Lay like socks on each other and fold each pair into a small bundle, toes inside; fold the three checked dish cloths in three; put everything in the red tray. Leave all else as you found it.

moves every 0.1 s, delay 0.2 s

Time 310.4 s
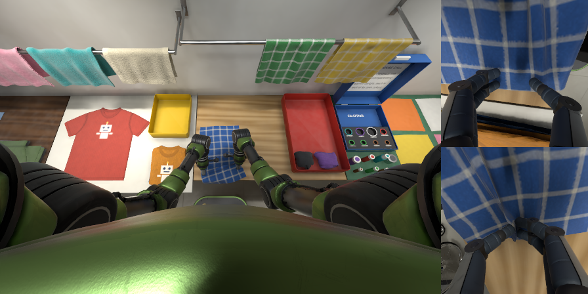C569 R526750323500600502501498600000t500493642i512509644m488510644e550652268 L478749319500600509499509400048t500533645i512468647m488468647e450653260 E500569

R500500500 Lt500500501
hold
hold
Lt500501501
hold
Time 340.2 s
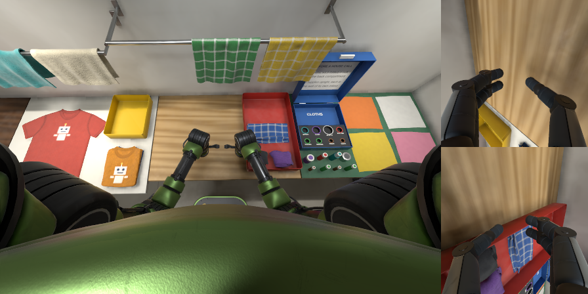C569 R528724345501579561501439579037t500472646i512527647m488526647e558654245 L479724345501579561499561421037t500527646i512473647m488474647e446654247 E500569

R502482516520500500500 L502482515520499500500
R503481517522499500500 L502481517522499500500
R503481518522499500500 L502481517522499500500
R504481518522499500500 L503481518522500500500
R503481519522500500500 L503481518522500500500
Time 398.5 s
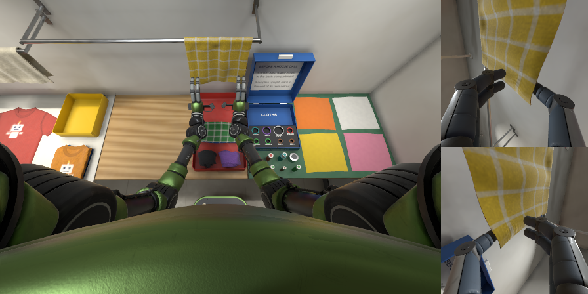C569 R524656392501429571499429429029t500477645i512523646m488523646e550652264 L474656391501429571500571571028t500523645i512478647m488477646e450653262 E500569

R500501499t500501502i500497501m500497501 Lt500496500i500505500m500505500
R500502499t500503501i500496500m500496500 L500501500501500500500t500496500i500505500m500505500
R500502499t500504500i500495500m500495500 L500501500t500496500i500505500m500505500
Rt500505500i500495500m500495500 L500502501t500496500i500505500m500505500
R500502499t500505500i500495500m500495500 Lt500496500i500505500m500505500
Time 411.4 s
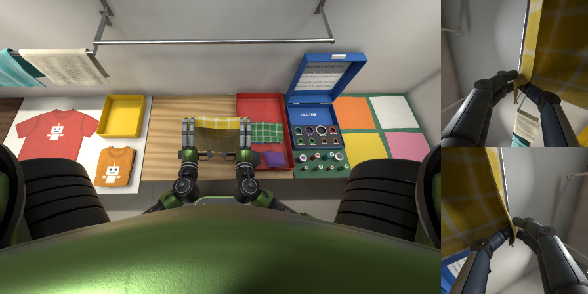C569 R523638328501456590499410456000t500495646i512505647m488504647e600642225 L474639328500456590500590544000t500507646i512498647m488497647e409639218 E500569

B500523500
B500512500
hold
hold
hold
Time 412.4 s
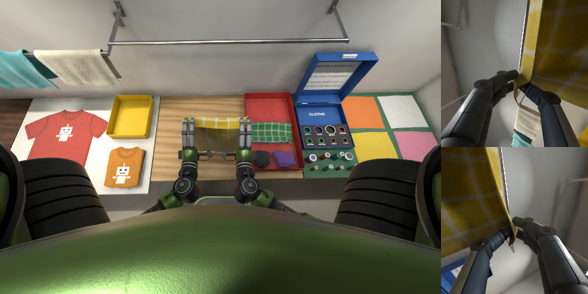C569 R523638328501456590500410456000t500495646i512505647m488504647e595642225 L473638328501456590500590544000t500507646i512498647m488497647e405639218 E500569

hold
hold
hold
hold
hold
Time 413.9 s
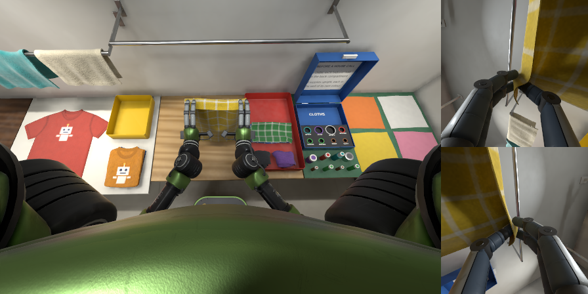C569 R523641351500459591500409459000t500495646i512505647m488504647e577648223 L474641351500460592500592540000t500507645i512498647m488497647e426647219 E500569

R500505537497499500500 L500505537497500500500
R500506535497500500500 L500506535
R500507534497500500500 L500506534497500500500
R499507533497500500500 L500507533
R500507533 L500507533497500500500
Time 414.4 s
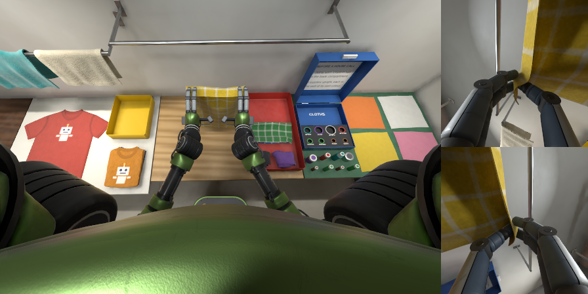C569 R523643367500463593500407463000t500495646i512505647m488504647e565652232 L473643367500463593500593537000t500507645i512498647m488497647e437651229 E500569

R500507533497500500500 L500507533497500500500
R500507533 L499506533
R500507533497500500500 L500507533497500500500
R500507532 L500507532
R500506532497500500500 L500507532497500500500
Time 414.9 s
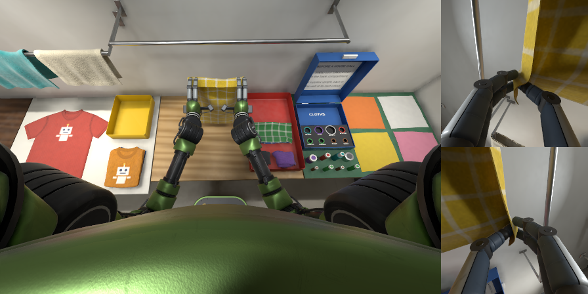C569 R523647382500466594500406466000t500495646i512505647m488504647e558654244 L473646382500467594500594533000t500507645i512498647m488497647e443654242 E500569

R499506527497500500500 L500506527497500500500
R500506521497500500500 L500506521497500500500
R500506516497500500500 L500506516497500500500
R500506513497500500500 L500506513497500500500
R500508506497500500500 L500508506497500500500
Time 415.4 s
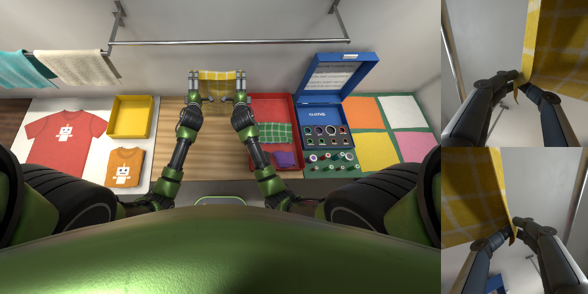C569 R523650394500470595500405470000t500495646i512505647m488504647e554654254 L473650394500470596500596530000t500507645i512498647m488497647e447654253 E500569

R500511498497500500500 L500511498497500500500
R500513491497500500500 L500513491497500500500
R500514487497500500500 L500514488497500500500
R500518482496500500500 L500518482496500500500
R500523476495500500500 L500523476495500500500
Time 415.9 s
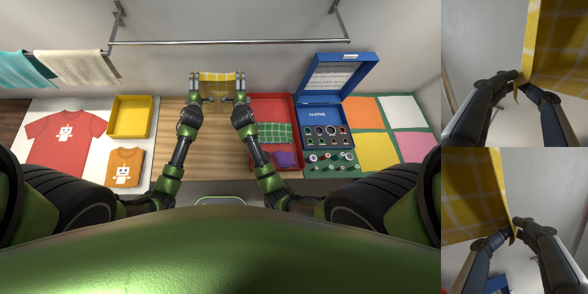C569 R523655396500475597500403475000t500495646i512505647m488504647e553654256 L473654396500475597500597525000t500507645i512498647m488497647e448654255 E500569

R500526472494500500500 L500526472495500500500
R500527470494500500500 L500527470494500500500
R500526470493500500500 L500526470493500500500
R500526471492500500500 L501525471491500500500
R500526472491500500500 L501526471490500500500
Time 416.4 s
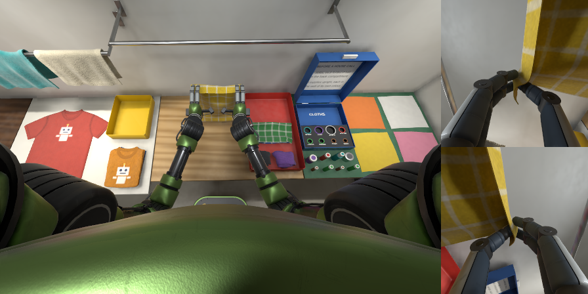C569 R523665386500482598500402482000t500495646i512505647m488504647e556654249 L473665386500482598500598518000t500507645i512498647m488497647e445654247 E500569

R501526472490500500500 L501526471490500500500
R500525472490500500500 L500526472490500500500
R500525471489500500500 L500525472490500500500
R500526471489500500500 L500526471490500500500
R500526471490500500500 L500525471490500500500
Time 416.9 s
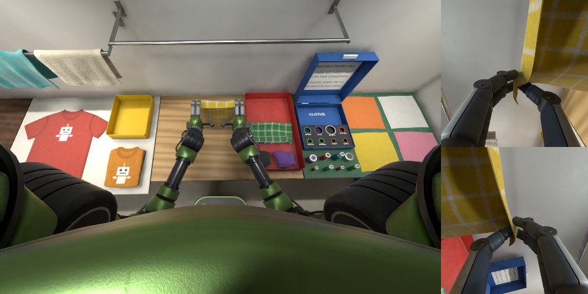C569 R523677374500496600500400496000t500495646i512505648m488504647e560654241 L473677374500497600500600503000t500506645i512498647m488497647e442653238 E500569

R500526471490500500500 L500526471490500500500
R501525472490500500500 L501525472490500500500
R501525472489500500500 L500526472489500500500
R500525472490500500500 L500525472489500500500
R500526472490500500500 L500526472489500500500
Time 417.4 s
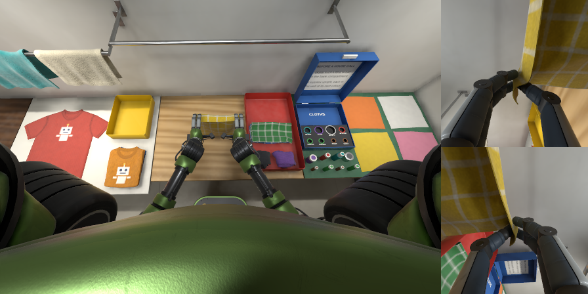C569 R523689362500512599500401512000t500495646i512505648m488504647e564653235 L473689362500512599500599488000t500506645i512498647m488497647e438652232 E500569

R500526472490500500500 L500526471490500500500
R500527471488500500500 L500527471489500500500
R500527470487500500500 L501527470488500500500
R500528470487499500500 L500528470487500500500
R501528470487500500500 L500528469486500500500
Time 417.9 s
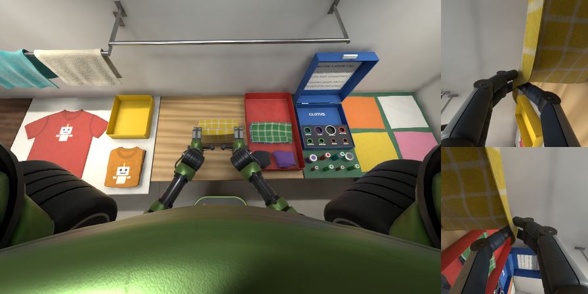C569 R523701350500528596500404528000t500496646i512505648m488504647e568651230 L473701350500528596500596472000t500506645i512498647m488497647e434651227 E500569

R501529470487500500500 L500529470486500500500
R500528470486500500500 L501528470486500500500
R500529470486500500500t500520489 L500529470487500500500
R500529470486500500500 L500528470487500500500
R500529470487500500500 L500529470487500499500
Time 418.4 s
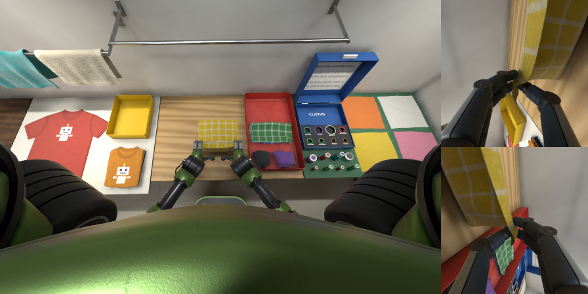C569 R523714337500546589500411546000t500496645i512505648m488504647e571650228 L473714337499547588500588453000t500506645i512498647m488497647e431650225 E500569

R500528470487500500500 L500529471487500500500
R500529471488500500500 L501529471488501500500
R500529472489500500500 L501528472489500500500
R500529473491500500500 L500529473490500500500
R500528473491500500500 L500529473491500500500
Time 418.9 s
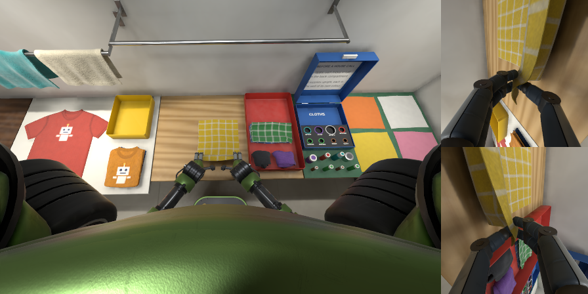C569 R523727324500562578500422562000t500496645i512505648m488505647e573650227 L474727324500562578500578438000t500506645i512498647m488497647e429649224 E500569

R500529474491499500500 L500529473491500500500
R501529474491499500500 L500529473491500499500
R501529474491500500500 L500529474491500499500
R500527474492500500500 L500527475492500500500
R500519482494500500500 L500519482494500500500
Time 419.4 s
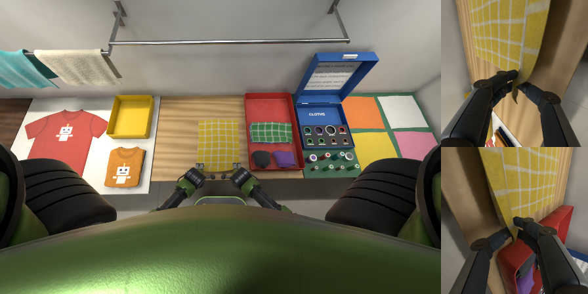C569 R523740312500572569500431572000t500496645i512505648m488505647e574650228 L474740312500572569500569428000t500506645i512498647m488497647e428649225 E500569

hold
hold
hold
hold
hold
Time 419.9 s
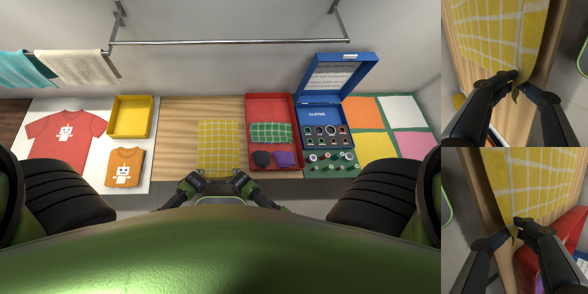C569 R523746307500576564500436576000t500496645i512505648m488505647e575650229 L473746306500577564500564423000t500506645i512498647m488497647e427649226 E500569

hold
hold
R501500500
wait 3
R500499498 L500500499
R500499497t500514492i500487493m500487493 L501500498t500486493i500512494m500512494
R499499496499500500500t500499497i500500497m500500497 L501500497t500500499i500498498m500499498
R499499496t500497500i500501499m500502499 L500499496499501500500t500502500i500495499m500496499
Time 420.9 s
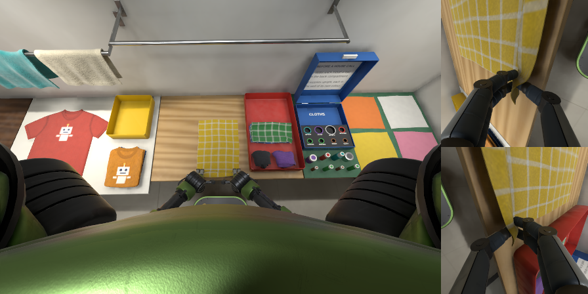C569 R523746307500577564500436577000t500496645i512505648m488505648e575650229 L473746306500577564500564423000t500506645i512498647m488497647e427649226 E500569

R499499496t500487501i500511499m500511500 L500499496t500513501i500486499m500487499
R500499496499500500500t500491502i500506500m500507500 L500499496t500507502i500493500m500494500
R500499496t500486501i500513500m500513500 L500500496t500512501i500488500m500488500
R500498496499500501500t500496500i500504500m500504500 L500499496499500500500t500504500i500496500m500496500
R500494493497500501500t500491500i500509500m500509500 L500494493496500500500t500509499i500491500m500490500
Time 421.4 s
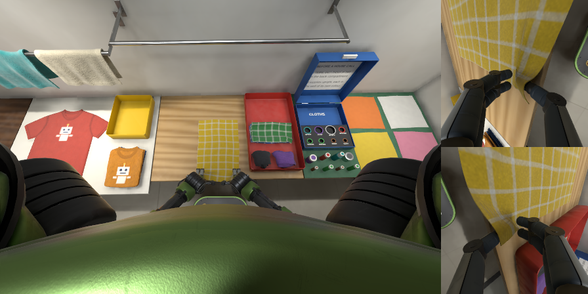C569 R523746305500577563500437577010t500486646i512512646m488513647e576650229 L474746305500577564500564423010t500514646i512487646m488487647e426649225 E500569

R500490490494500500500t500497500i500504500m500503500 L501489490494500500500t500503499i500497500m500497500
R500486487492500500500t500492500i500509500m500508500 L500485487492500500500t500508500i500491500m500492500
R500485487491500500500t500497500i500503500m500503500 L500485487492500500500t500504500i500496500m500496500
R500484487491500500500t500493500i500508500m500508500 L500485487491500500500t500508500i500492500m500492500
R500485488492500500500 L500486488492500500500
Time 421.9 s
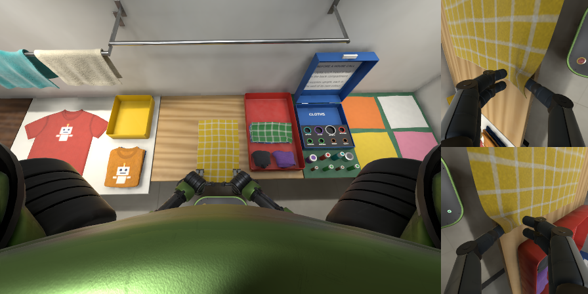C569 R523742301500582558500442582029t500476646i512523647m488522647e577649227 L474742301500582558500558418029t500524645i512478646m488478647e425648224 E500569

R500490491494500500500 L500490491494500500500
hold
Li500499500
hold
hold
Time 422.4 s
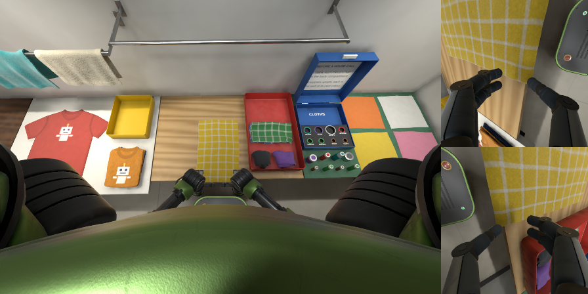C569 R523738297499587550500450587041t500470646i512529647m488529647e578649226 L474738297500587550500550413042t500530645i512471646m488471647e424647222 E500569

hold
R499499509495500499500t500497500i500503500m500503500 L500498509495500500500t500503500i500497500m500497500
R499497518490500499500t500496500m500504500 L500497518490499500500t500504500i500495500m500495500
R499496526486500499500t500495500i500505500m500505500 L500496525486499500500t500505500i500495500m500495500
R499496528485500500500i500503500m500503500 L500497527484499500500i500496500m500496500
R499497528484500500500t500495500i500505500m500505500 L500496528484500500500t500504500i500495500m500495500
R499498528484500499500 L499497528484500501500
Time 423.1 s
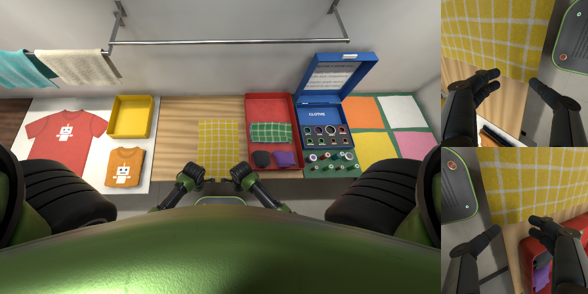C569 R523737302500591542500458591048t500467646i512532647m488532647e571651229 L474737302500591542500542409049t500534645i512468646m488468647e431650226 E500569

R498504531484500499500 L499503531484500501500
R498510534484500499500 L499510535484500500500i500499500m500499500
R498515538483500500500 L500515539483500500500
R498516537483500500500 L500517539484500500500
R498517528488501500500 L500517529488500500500
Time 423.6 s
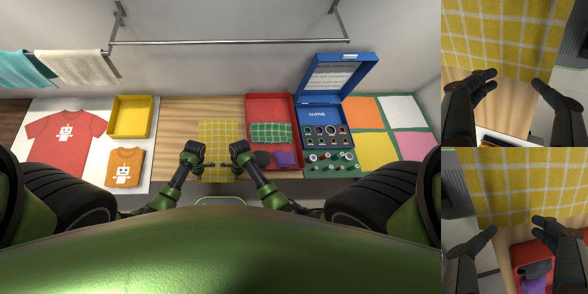C569 R522738314500598519499481598057t500462646i512536647m488537647e557654247 L473738314500598519500519402057t500537645i512463646m488463647e444654244 E500569

R499517516493501500500 L499517517493500500500
R500518506497500500500 L499517506
R500516502 L500516502499500501500
R500511501 L500511501
hold
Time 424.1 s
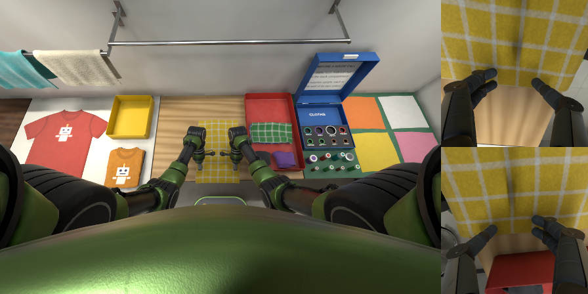C569 R522746323500600502500498600057t500462646i512537647m488537647e549652267 L473746324500600502500502400057t500537645i512463646m488463647e451652265 E500569

hold
R500500500
hold
hold
hold
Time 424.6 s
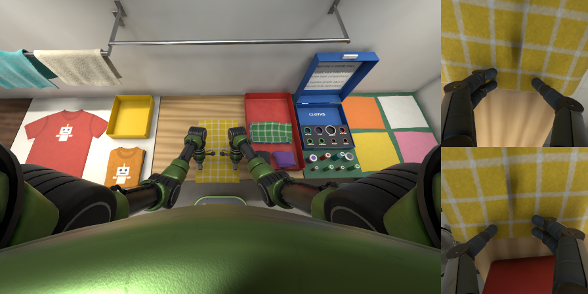C569 R522749325500600502500498600057t500462646i512537647m488537647e548651271 L473749325499600502500502400057t500537645i512463646m488463647e452651269 E500569

R500499498
L501499498
R500500498
hold
hold
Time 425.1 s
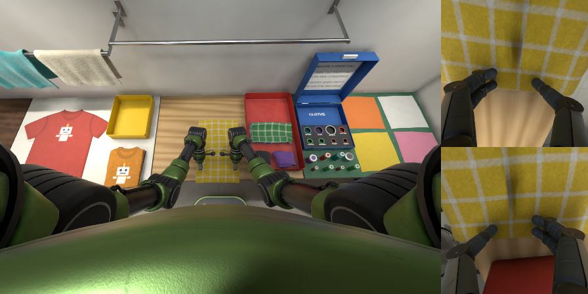C569 R522749325500600502500498600057t500462646i512537647m488537647e548651271 L473749325499600502500502400057t500537645i512463646m488463647e452652269 E500569

R500499499
hold
R500500499 L500501499
R500501499 L500502500
R500503499 L500503500
R500503500 L500503500
R500504500 L500504499
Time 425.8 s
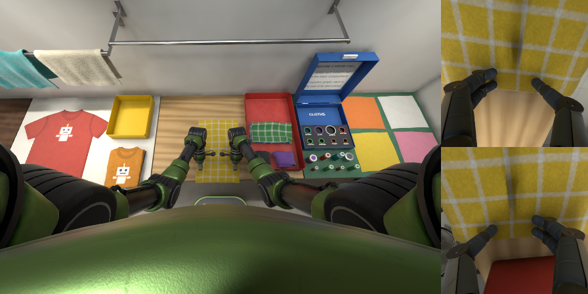C569 R522749325500600502500498600057t500462646i512537647m488537647e548651271 L473749325499600502500502400057t500537645i512463646m488463647e452652269 E500569

R500504499 L500504499
L500505499
R500502499 L500504499t500501501
Rt500499500 L500503500
Lt500502501
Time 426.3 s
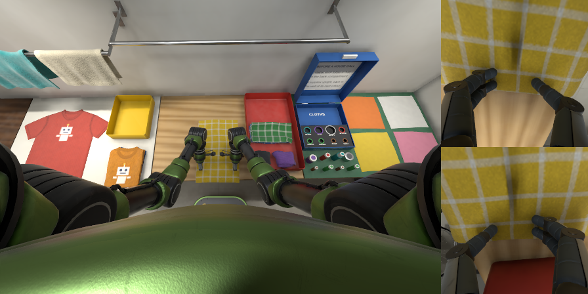C569 R521750325500600501500499600057t500462645i512537647m488537647e547650273 L473750326499600502500502400057t500537645i512463646m488463647e452651271 E500569

R500503500
L500503499
hold
hold
R501502499t500503500i500498500m500498500 Lt500497500i500502500m500502500
Rt500509499i500493499m500493499 Lt500491499i500507499m500507499
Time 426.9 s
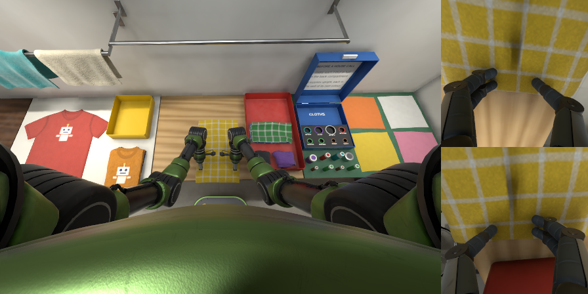C569 R521750325500600501500499600058t500462645i512537646m488537646e547650273 L473750326499600501500501400057t500538645i512463646m488463646e452651271 E500569

Rt500516497i500488498m500488498 L500502499t500485497i500512498m500512498
Rt500516497i500488498m500488498 Lt500485497i500511498m500512498
R500502500t500513498i500489499m500489499 L500502500t500486497i500511498m500511498
Rt500505500i500494500 L500502499t500493500i500506500m500507500
R500502499t500501501m500496501 Lt500499501i500503501m500503501
Rt500499502i500499501 L500502498t500502502
